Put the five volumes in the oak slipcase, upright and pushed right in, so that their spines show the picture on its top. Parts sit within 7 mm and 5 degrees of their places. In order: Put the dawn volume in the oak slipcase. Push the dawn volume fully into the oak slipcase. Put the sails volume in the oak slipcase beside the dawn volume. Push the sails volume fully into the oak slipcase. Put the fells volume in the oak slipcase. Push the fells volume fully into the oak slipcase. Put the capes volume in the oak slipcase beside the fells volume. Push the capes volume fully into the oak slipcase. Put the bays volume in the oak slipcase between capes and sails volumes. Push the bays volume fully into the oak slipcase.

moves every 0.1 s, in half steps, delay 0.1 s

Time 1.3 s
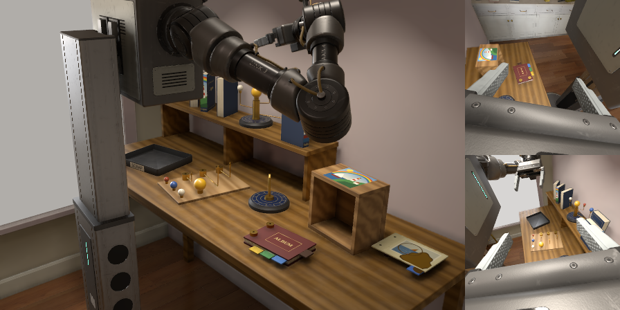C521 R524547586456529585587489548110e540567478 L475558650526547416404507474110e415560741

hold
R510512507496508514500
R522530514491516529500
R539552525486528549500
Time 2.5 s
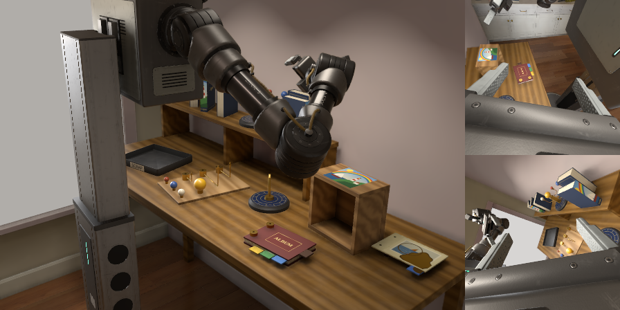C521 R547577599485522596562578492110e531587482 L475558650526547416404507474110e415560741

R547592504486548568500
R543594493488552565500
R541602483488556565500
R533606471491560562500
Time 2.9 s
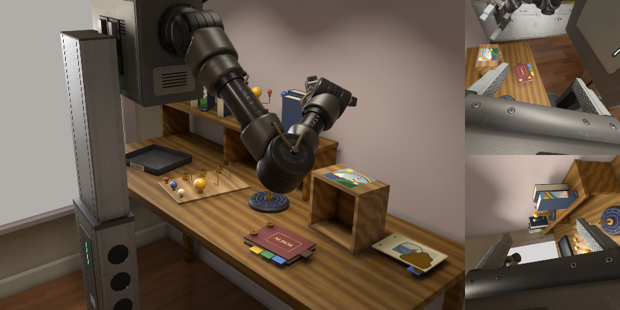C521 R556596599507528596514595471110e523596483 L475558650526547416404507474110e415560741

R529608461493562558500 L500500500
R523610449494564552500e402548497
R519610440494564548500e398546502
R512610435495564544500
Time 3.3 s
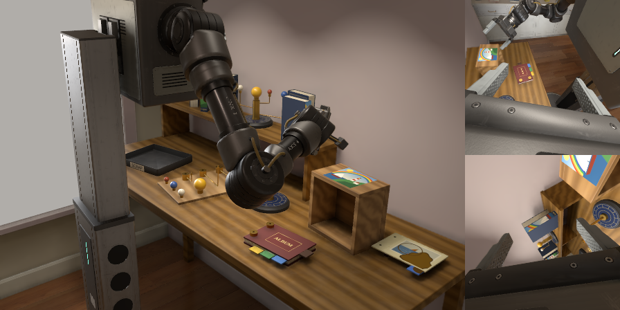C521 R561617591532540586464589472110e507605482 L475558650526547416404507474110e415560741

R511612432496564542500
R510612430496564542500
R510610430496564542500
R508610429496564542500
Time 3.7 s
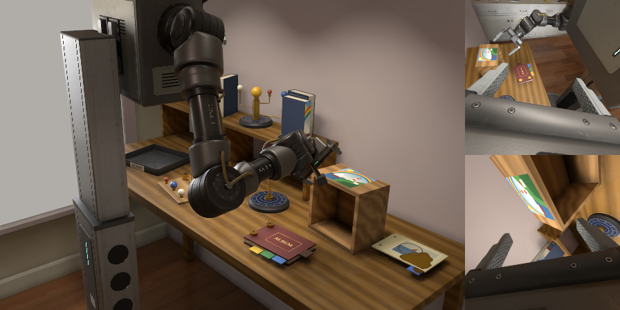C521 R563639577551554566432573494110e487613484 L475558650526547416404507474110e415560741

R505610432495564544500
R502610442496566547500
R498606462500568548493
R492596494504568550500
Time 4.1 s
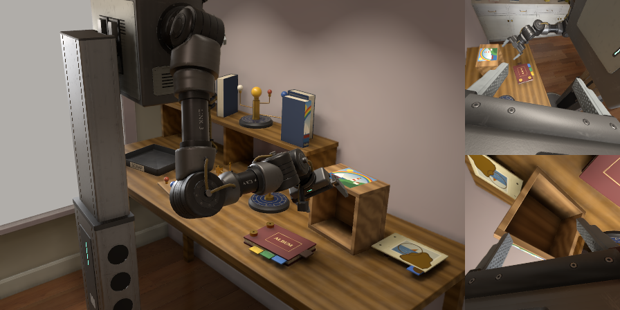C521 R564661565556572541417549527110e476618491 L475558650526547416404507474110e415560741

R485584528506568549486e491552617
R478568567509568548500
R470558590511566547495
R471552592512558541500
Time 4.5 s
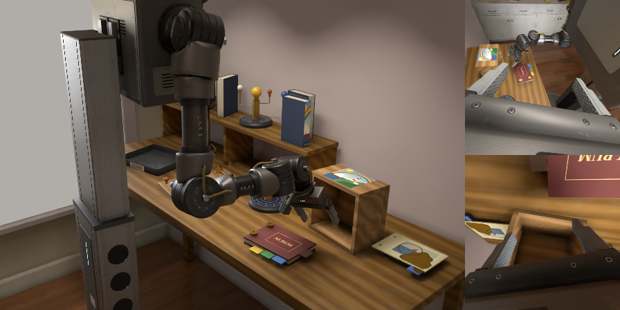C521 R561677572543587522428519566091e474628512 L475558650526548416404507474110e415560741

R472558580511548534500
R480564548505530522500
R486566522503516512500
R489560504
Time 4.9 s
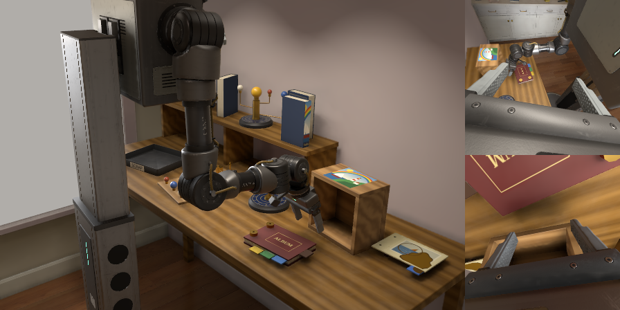C521 R556689585530594517448501585091e476631530 L475558650526547416404507474110e415560741

R492548498502502501500
R496526498
R498510499
hold
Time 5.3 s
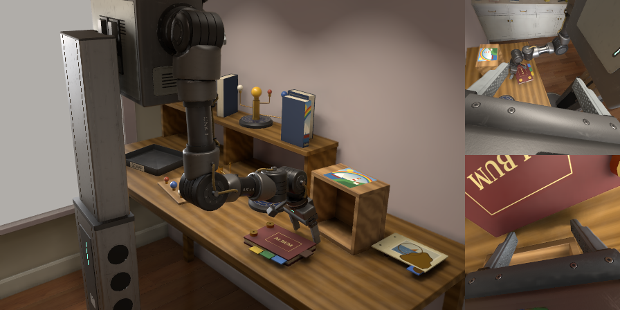C521 R555697586529594518449500586091e478631530 L475558650526547416404507474110e415560741

hold
hold
R498500499
R495500498
R491500496
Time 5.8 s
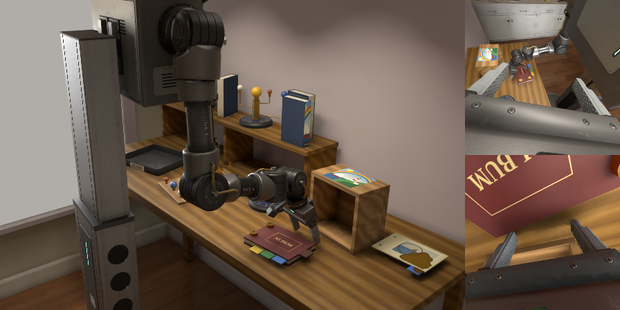C521 R554697585529594518449500586091e477631530 L475558650526547416404507474110e415560741

R488500492
R488500492
R490500493
R488500492
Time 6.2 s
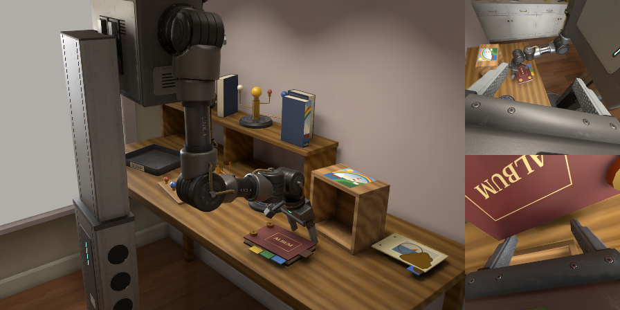C521 R553697584530594518449500586091e476631528 L475558650526547416404507474110e415560741

R485500493
R484500493
R485500493
R487500494
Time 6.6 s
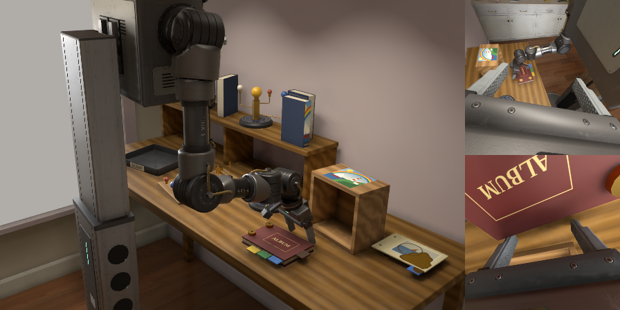C521 R550697583530594518449500586091e474631527 L475558650526547416404507474110e415560741

R489500495
R485502493
R486502492
R486500492
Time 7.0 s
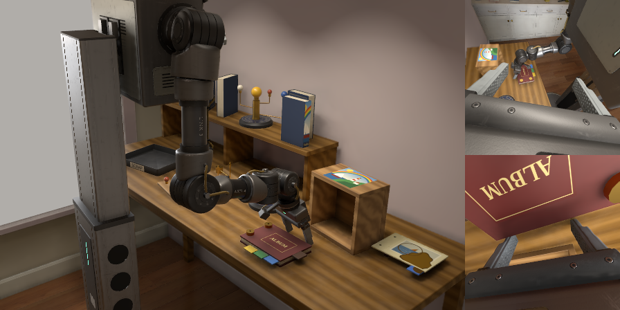C521 R548697582530594518449500586091e472631525 L475558650526547416404507474110e415560741

R488500492
R489500495
R489500495
R487500494
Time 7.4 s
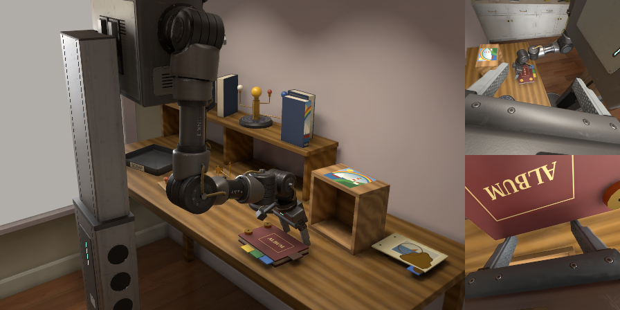C521 R546697581530594518449500586091e470630524 L475558650526547416404507474110e415560741

R485500493
R487500494
R487500494
R487500494
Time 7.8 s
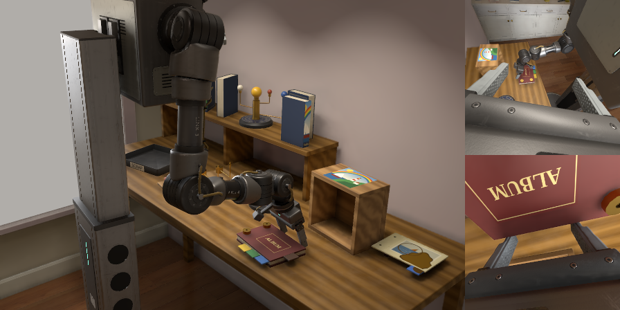C521 R544697580530594518449500586091e468630522 L475558650526547416404507474110e415560741

R487500494
R488500492
R488500492
R488500492
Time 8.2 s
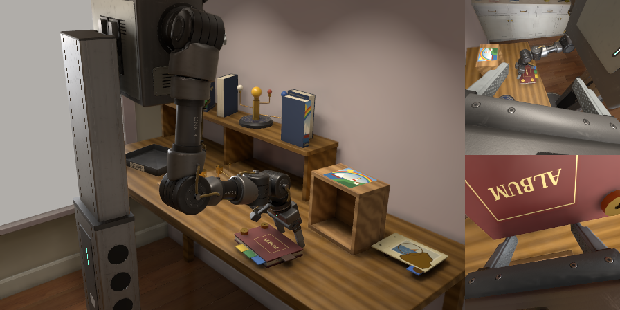C521 R541697578530594518449500586091e466630521 L475558650526547416404507474110e415560741

hold
hold
hold
R505488502 L500488513495496515500
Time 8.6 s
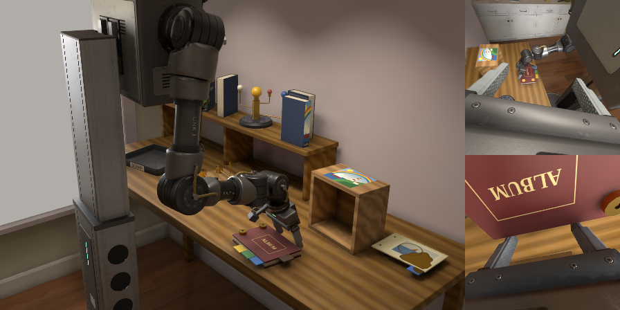C521 R540697578530594518449500586091e465629520 L475558650526547416404507474110e415560741

R513470506 L499474530489492533500
R514436504502500496500 L500456553482484553500
R510412493503500493500 L501444566476480568500
R511398467511500481500 L501438575470474576500
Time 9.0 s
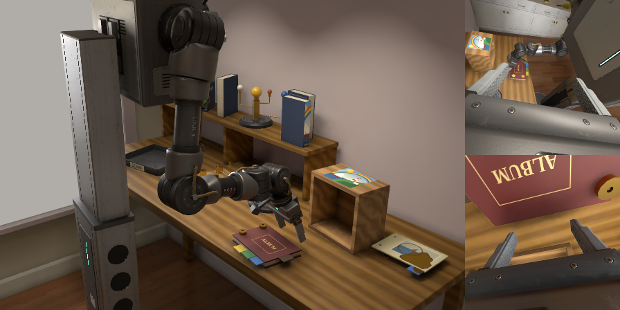C521 R542689578531593518449500586091e465630521 L475552657520546414407480468110e414557742

R520400447519500469500 L497438573467468573500
R524400443523494464500 L495440573466460570500
R530400459522484466500e500476419 L493444569468454565500
R533402500516470479500e585478396 L492450567468448560500
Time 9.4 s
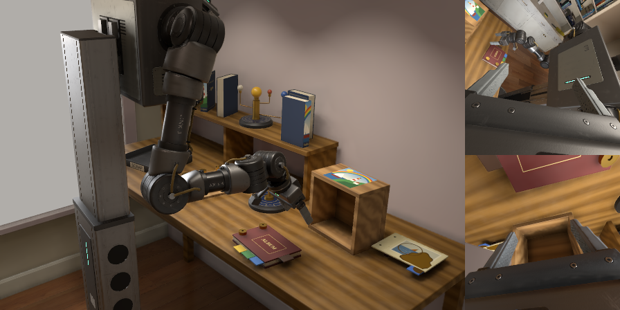C521 R546669569547583529447500585091e455627516 L475540672520536409438433460110e408553743

R535406540509456489496e670474393 L493454569470442557500
R527412572503446497500e727466421 L493462567472438551500
R516418586500442500492e752446450 L489468568474432547500
R501420593497444503500e753424481 L485474566474428543500
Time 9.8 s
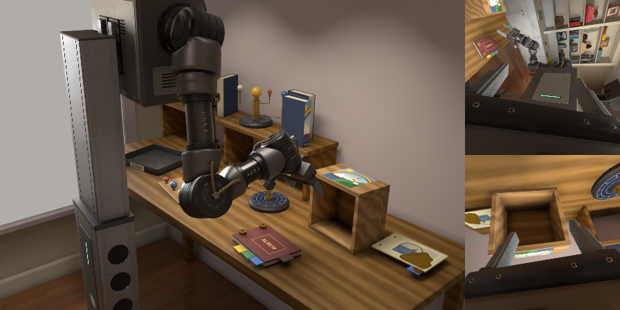C521 R551651578542577548425501566083e480622498 L473532685544530415485410460110e391551742

R489422592497448503494e729408510 L480478563475428541497e384462469
R483426591497452503500e694408538 L480488559474432537500e416480472
R483428591499454502495e665412558 L483498561473434536496e448504479
R485430590499454502500e638416574 L489512563468434536500e477526487
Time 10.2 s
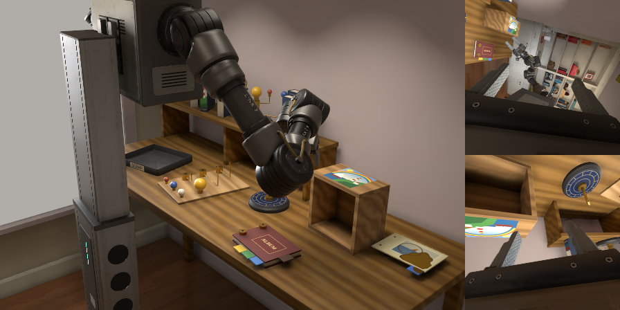C521 R549636596524578557407502537072e524607498 L469528698571533438526406479103e370545737

R485426594499452502495e626412586 L493522569462432535494
R486424599497450501500e612406595 L493534569458432534500
R481422599497450501495e597404600 L493544569455434532492
R481420599499450502500e583398602 L493556567451434530500e483518488
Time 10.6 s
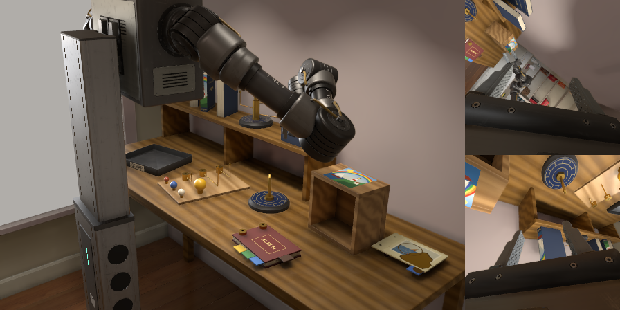C521 R547622614505579561400502506062e549590514 L468533711585540465548415521091e367551735

R480422596499450502494e569396600 L498568567448436527491e474514486
R483422595499452502500e557390601 L503580565447436524500e469512481
R483422595500452500495e544386601 L505586566444438521491e476516485
R484422594500452500500e530392604 L505592566443438520500
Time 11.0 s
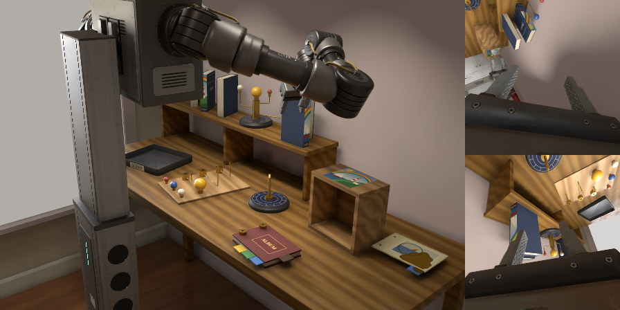C521 R543607633484580559404501473051e564570533 L468547724587547488542440568074e363555733

R485426590498454499500e516398604 L503594565443438520491
R488438574498462499500e505416590 L504594563443438520500
R491456553500472500500e500428562 L503594561443440520496
R494474528502484501500 L501578551450450517500
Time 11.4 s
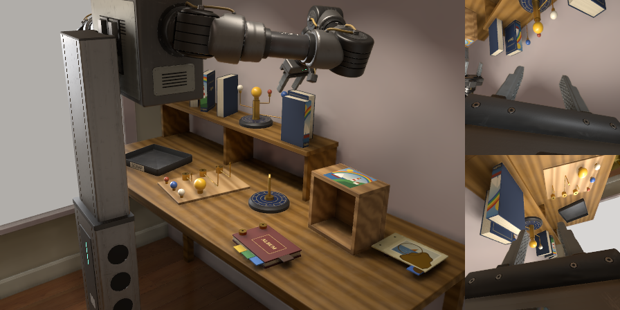C521 R541594650469580551415501447051e568550553 L469565737582557503513477597058e361558731

L501558536464462512500
L501532518480478506500
L501512507492490503500
hold
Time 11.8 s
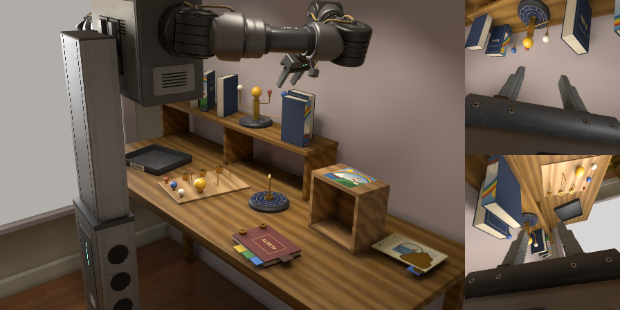C521 R540592652466580550418501443051e568545557 L469576744576564507491500600058e361556732

hold
hold
B503500500
B513500500
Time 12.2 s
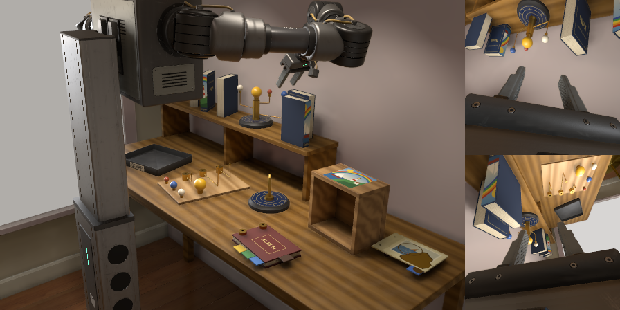C521 R540592652466580550418501443051e568545557 L469576744576564507490500600058e361555732

B529500500
B544500500
B552500500
B553500500
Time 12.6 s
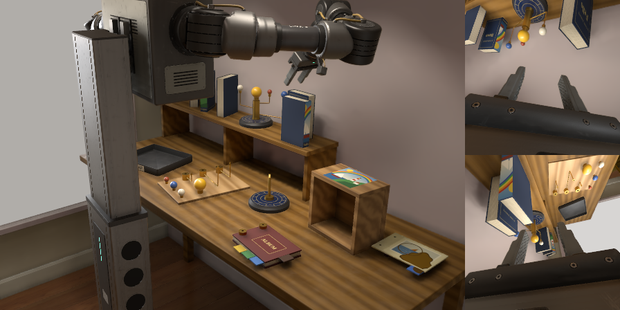C521 R550591658467580550418502443051e576545563 L479575750577564508490500600058e370555737

B546500500
B533500500
B516500500
hold
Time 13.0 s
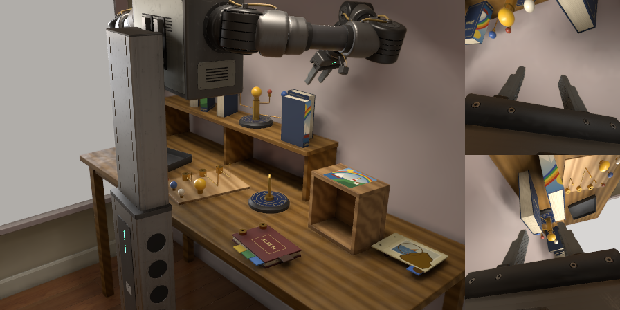C521 R567593669465580549418500443051e592545573 L497577761576565507490500600058e386555747

hold
hold
hold
hold
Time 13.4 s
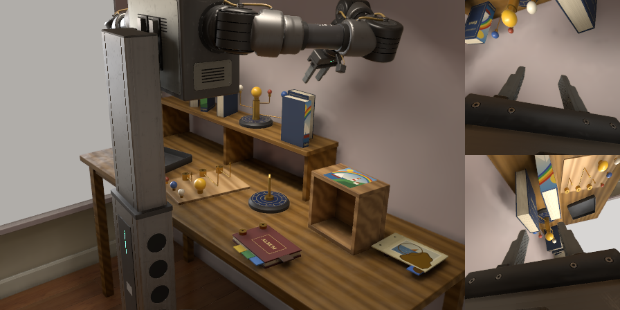C521 R564591668466580550418501443051e593545573 L493575759576564508490500600058e387555748

L505502502
hold
hold
hold
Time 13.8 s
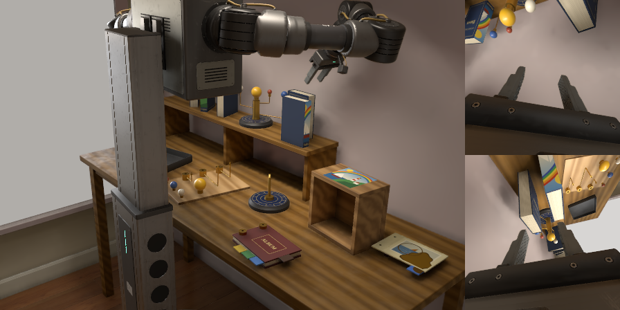C521 R566592668466580550418501443051e593545573 L495576760576564507490500600058e387555748

hold
R520512505492506498500
R537524510486510496500
R548548520488508497500
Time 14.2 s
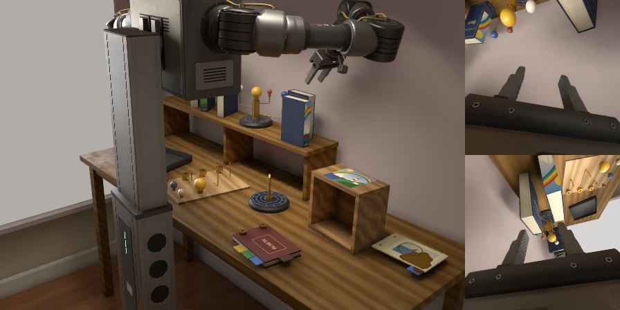C521 R567593669468581548417500445051e593544574 L495576760576564507490500600058e387555748

R545568527
R530568525505496502500
R513552519512490503500
R505530509512492503500
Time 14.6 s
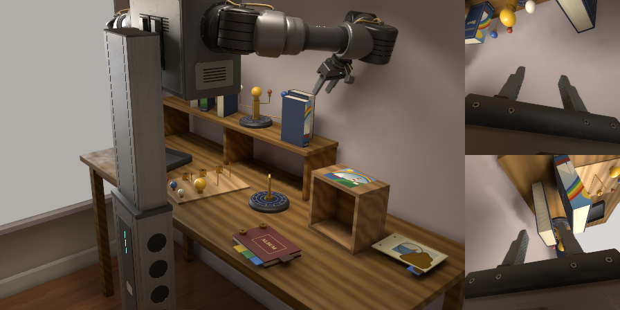C521 R575604673467582547417499445051e591548580 L494576760576564507490500600058e387555748

hold
hold
hold
hold
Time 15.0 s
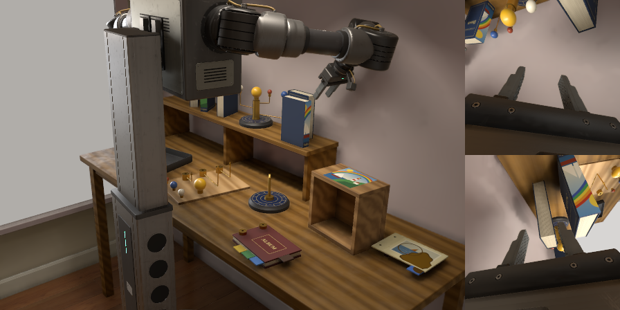C521 R575607674466580549418500443051e591551579 L495576760576564507490500600058e387555748

hold
R493506506
R485514513499498502500
R471528529
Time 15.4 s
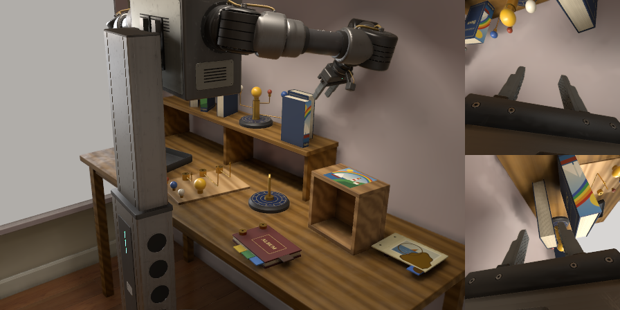C521 R574608675465580549418500443051e591551579 L495576760576564507490500600058e387555748

R466538541
R460546550
R463544551
R470536541
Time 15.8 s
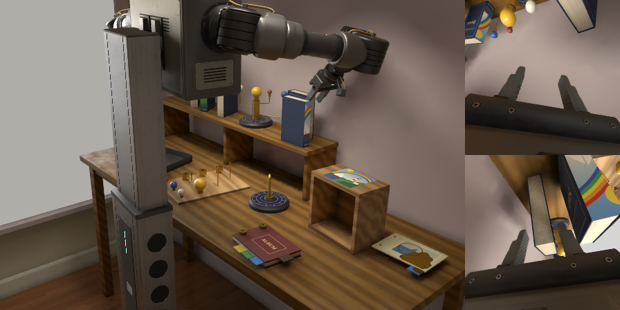C521 R567615683464580549419499442051e588556587 L494576760576564507490500600058e387555748

R482522525
R491510511
R497504501
hold
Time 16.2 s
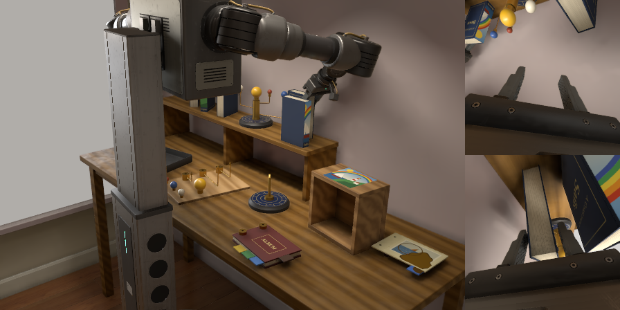C521 R564619688464580549419499442051e585559593 L494576760576564507490500600058e387555748

R501500498500500500460
R500500500500500500460
R500500500500500500460
R500500500500500500465
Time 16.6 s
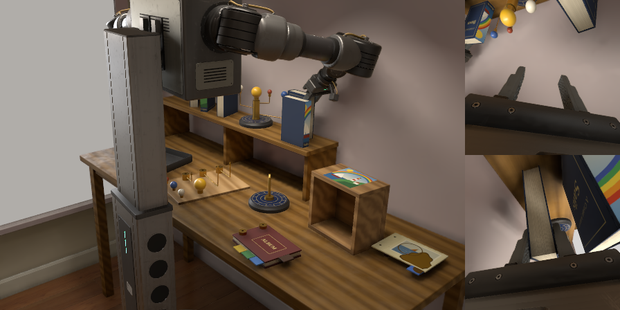C521 R564619688465580549419499442035e585559593 L495576760576564507490500600058e387555748

hold
hold
R500488496
R503476488
R513472466500500500500
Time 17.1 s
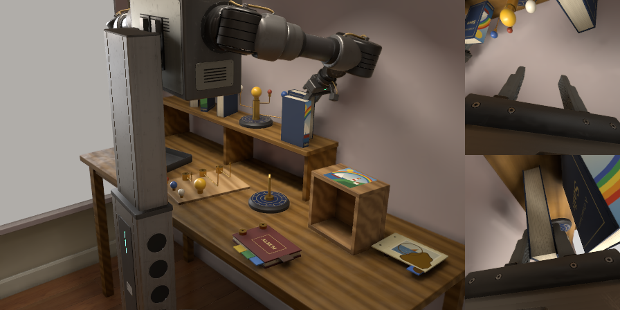C521 R564619687465580548419499442035e585559592 L495576760576564507490500600058e387555748

R528474444502502501500
R548480419500506500500e531486417
R567474407500508500500
R574478400
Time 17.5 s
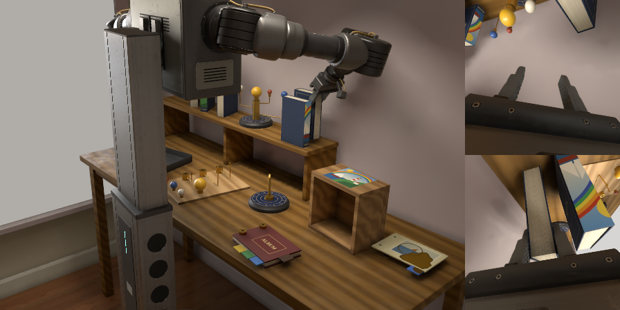C521 R571615676467581548417499444035e589557584 L495576760576564507490500600058e387555748

R567484405504498502500
R548490423505494502500
R530492448505492502500
R512494473
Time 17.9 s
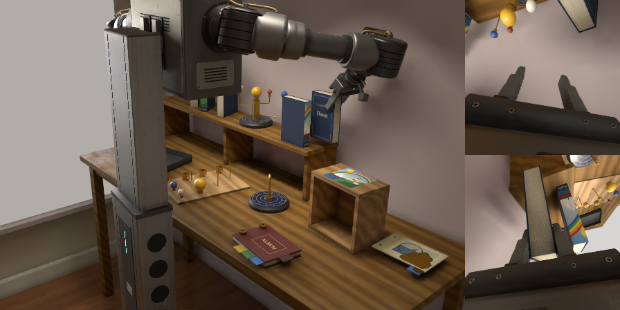C521 R583613658466581548418499443035e593554566 L495576760576564507490500600058e387555748

hold
hold
hold
hold
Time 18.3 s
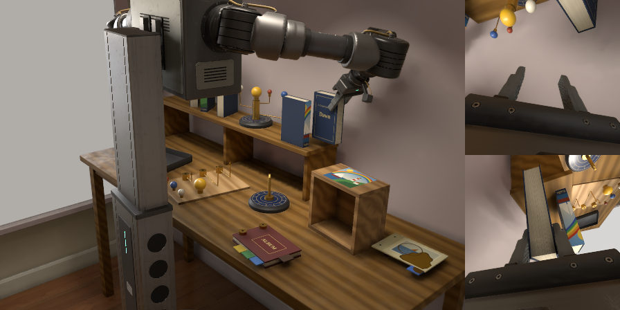C521 R584613656465580548419499442035e593553563 L495576760576564507490500600058e387555748

R499494497504500502500
hold
B497500494
B493500485
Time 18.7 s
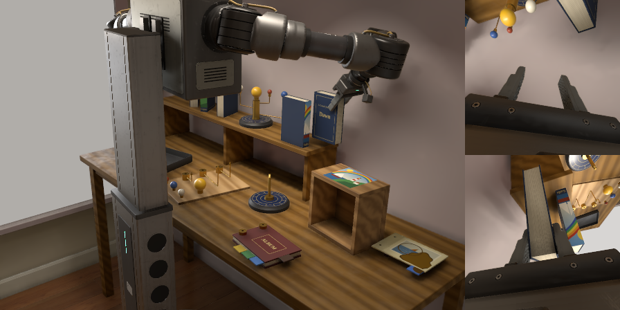C521 R584613656465580549419500442035e593554563 L495576760576564507490500600058e387555748

B487500473
L498496495 B482501462
R498492490 B477501451
L499496493 B473501442
